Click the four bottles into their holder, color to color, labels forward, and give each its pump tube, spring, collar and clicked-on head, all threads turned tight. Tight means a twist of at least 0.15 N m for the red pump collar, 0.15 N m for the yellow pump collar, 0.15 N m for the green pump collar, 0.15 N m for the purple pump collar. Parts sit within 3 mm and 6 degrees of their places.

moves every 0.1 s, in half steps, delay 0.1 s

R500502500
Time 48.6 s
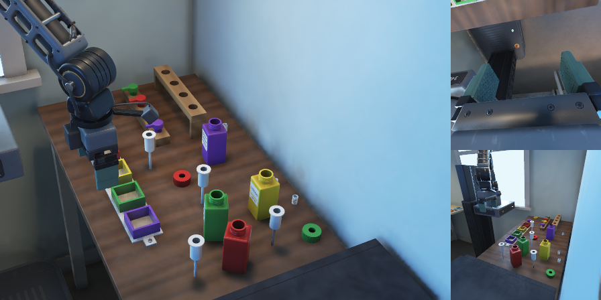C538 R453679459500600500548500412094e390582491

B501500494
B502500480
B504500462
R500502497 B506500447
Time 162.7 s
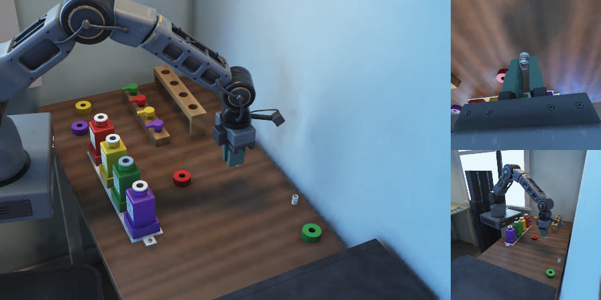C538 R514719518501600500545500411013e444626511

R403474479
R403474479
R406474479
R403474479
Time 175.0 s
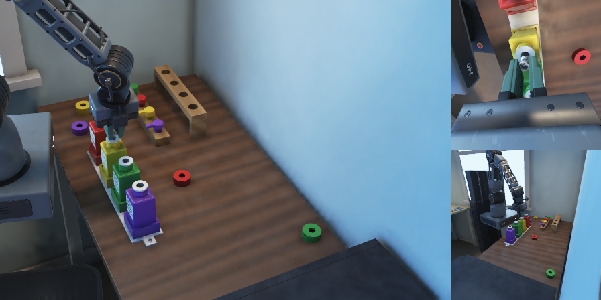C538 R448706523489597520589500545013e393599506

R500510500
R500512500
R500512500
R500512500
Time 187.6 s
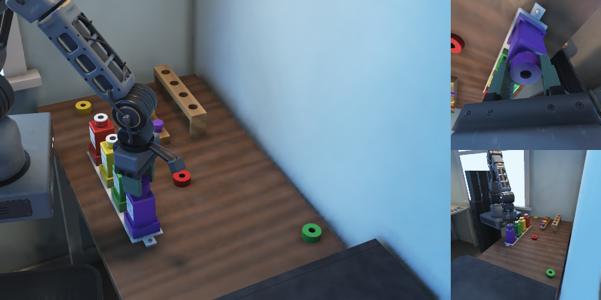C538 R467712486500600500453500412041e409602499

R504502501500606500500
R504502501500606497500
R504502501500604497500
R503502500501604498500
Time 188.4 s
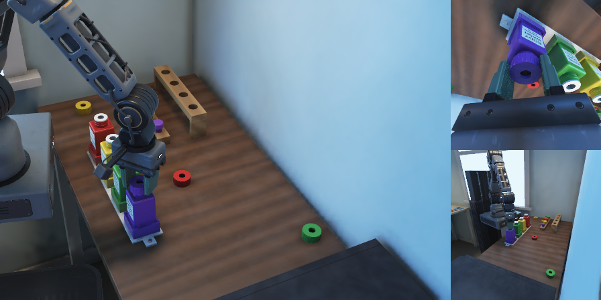C538 R468712486499600500413499550041e409602499

R503502500500604497500
R501502498500600500510
R501502498500586500500
R501502498498562499500
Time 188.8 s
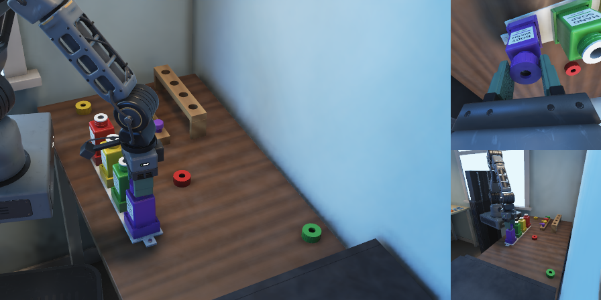C538 R468712486499600500472500596041e410603499

R500502500498510499500
R499504502500458500500
R499504502500422500500
R498502499500402500500
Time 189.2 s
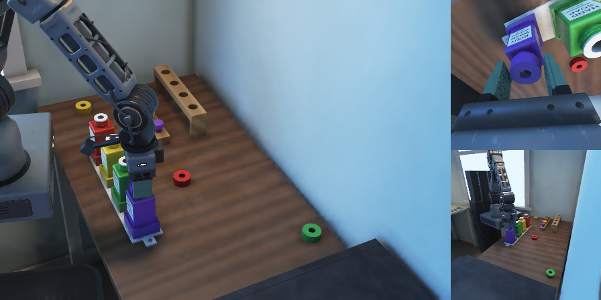C538 R468712486500600500467500594051e410603499

R500500500500396500500
R500502500500394500500
R500502500500394500500
R500502500500394500500
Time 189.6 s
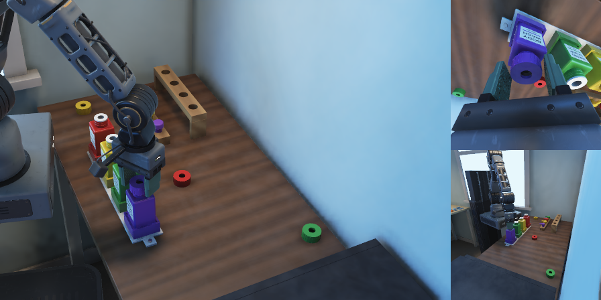C538 R468712486500600500410500543051e409602499

R500502500499394502500
R500502500499396502500
R500502500500394500500
R501502498500394500500
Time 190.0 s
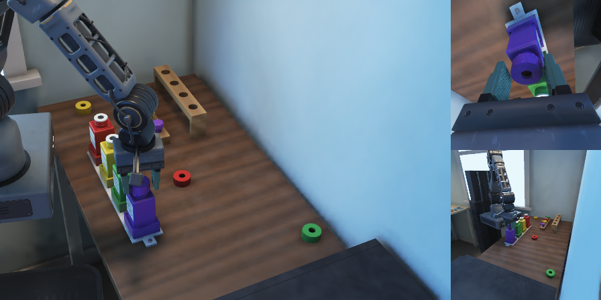C538 R468712486500600500407500464051e409602499

R500504500500394500500
R500504500500394500500
R500502500500396500500
R500502500499394502500
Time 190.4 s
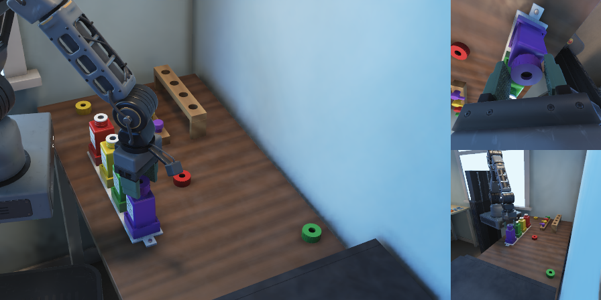C538 R468712486500600500461500408051e409602499

R500502500499394502500
R500502500500394500500
R500502500500394500500
R500502500500396500500
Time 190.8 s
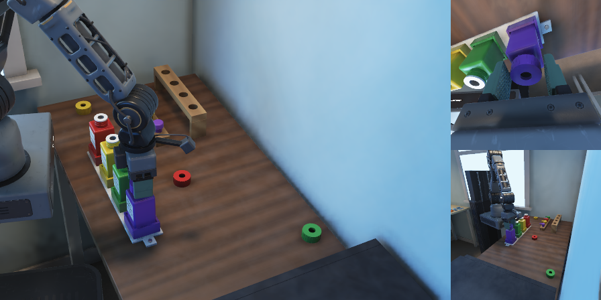C538 R468712486500600500541500409051e409602499

R500502500500396500500
R500502500500394500500
R500502500500394500500
R500502500500394500500
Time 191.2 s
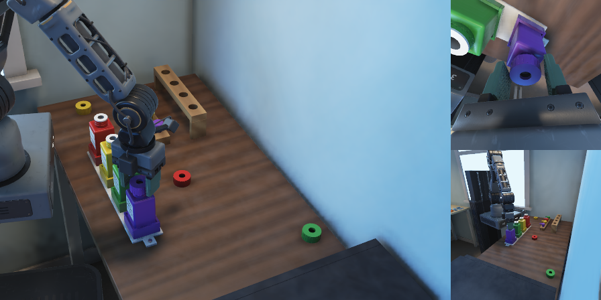C538 R468712486500600500594500466051e409602499

R500502500498394499500
R500502500498394499500
R500502500499394502500
R500502500499400502485
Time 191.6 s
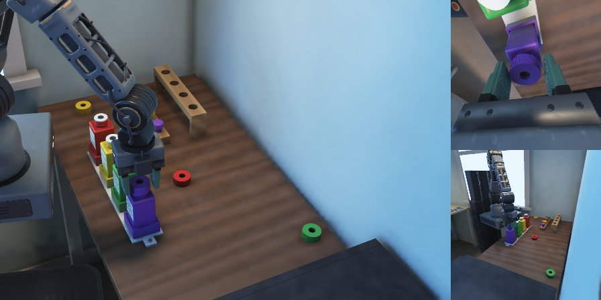C538 R468712486500600500590500544051e409602499

R500502500500412500500
R500502500500432500500
R501502498500462500500
hold
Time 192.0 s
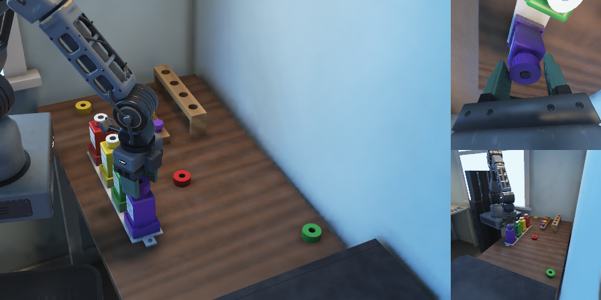C538 R468712486500600500549500587046e409602499

hold
hold
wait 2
R502502501500528500500
R502504501500556500500
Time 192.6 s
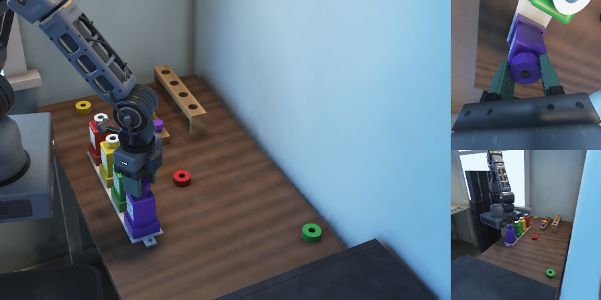C538 R468712485500600500547500588040e409602499

R502504501501580498500
R502504501501598498500
R502504501500606500500
R502504501501606498500
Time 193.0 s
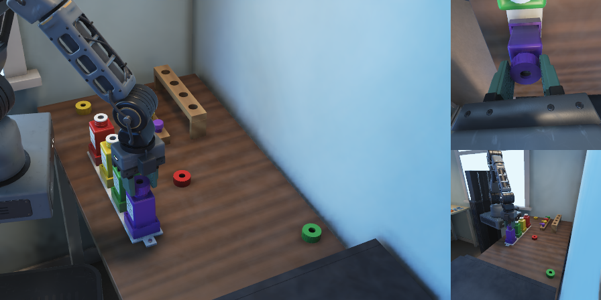C538 R468712485500600500588500548040e409602499

R502504501501608498500
R502504501501608498500
R503504503501606498500
R503504503500608500500
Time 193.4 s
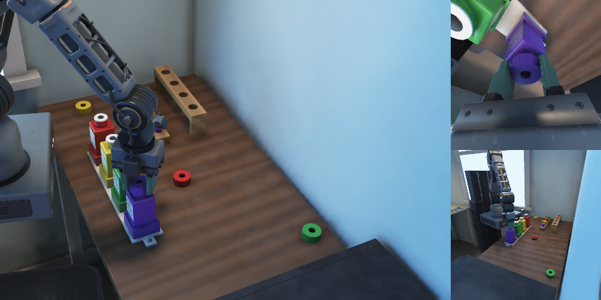C538 R467712485500600500592500461040e409603499

R503504503501606498500
R503504503500606497500
R504504501500606500500
R504504501501608498500
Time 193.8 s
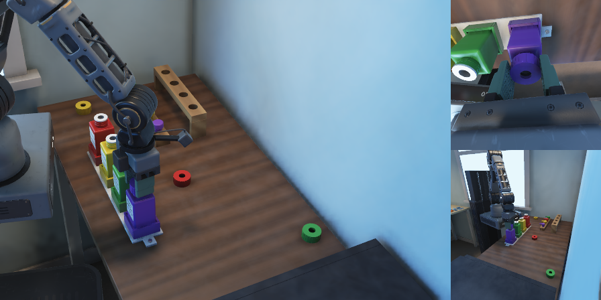C538 R467712485500600500544500410040e409602499

R504504501500606497500
R504504501500606500500
R504504501501606498500
R503504500500606497500
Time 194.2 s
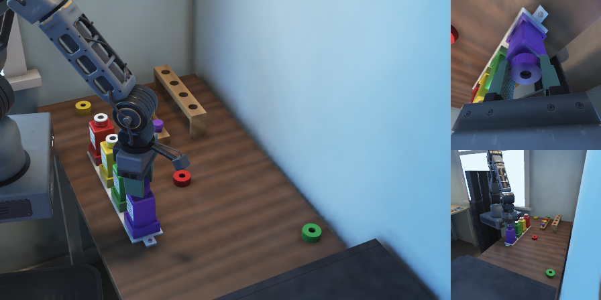C538 R467713486499600500465500406040e410603499

R503504500498608499500
R503504500500608500500
R503504500501608498500
R503504500500608497500
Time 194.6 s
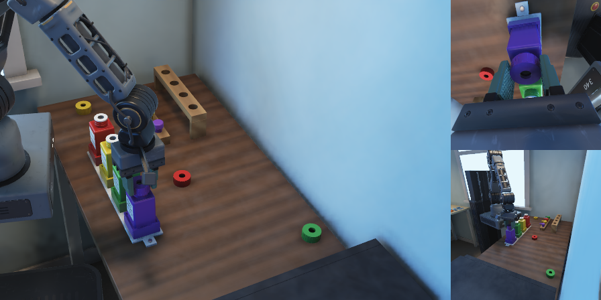C538 R467713486499600500408499460040e410603499

R503504500500606500500
R503504500500606500500
R503504500500606497500
R501504498500606497500
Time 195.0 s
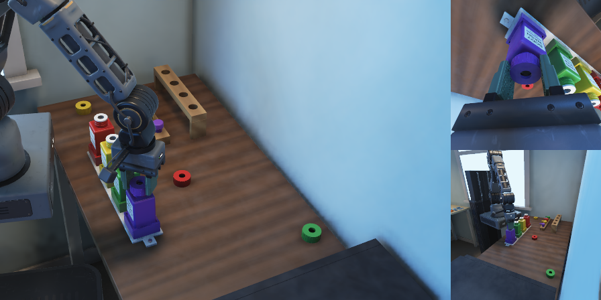C538 R468713486499600500408499539040e410603499

R501504498500606500500
R501504498500602500511
R500504500498588499500
R500502500498562499500
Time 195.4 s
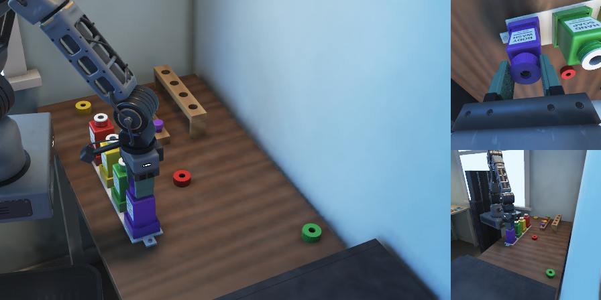C538 R468713486499600500464499593040e410603499

R500502500500512500500
R500502500500458500500
R500504500500422500500
R500502500500402500500
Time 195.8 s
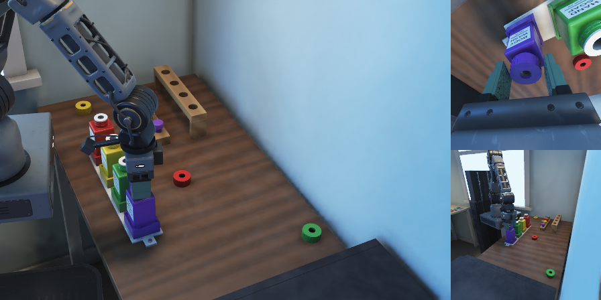C538 R468713485500600500475500597051e410603499

R500502500500396500500
R500502500500394500500
R500502500500394500500
R500502500500394500500
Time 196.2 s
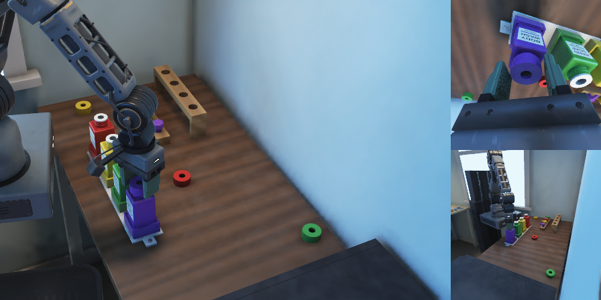C538 R468713486500600500414500552051e410603499

R500502500500396500500
R500502500499396502500
R500502500499394502500
R500502500500394500500
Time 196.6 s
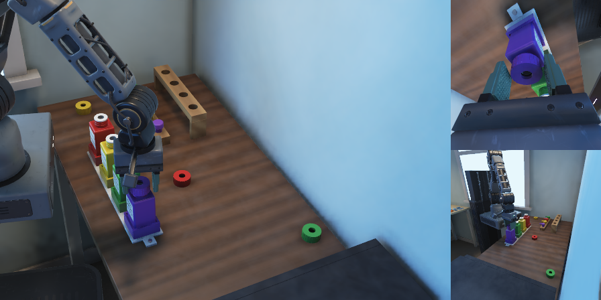C538 R468713486500600500403500474051e410603499

R500504500500396500500
R500504500500394500500
R500502500500396500500
R500502500500394500500
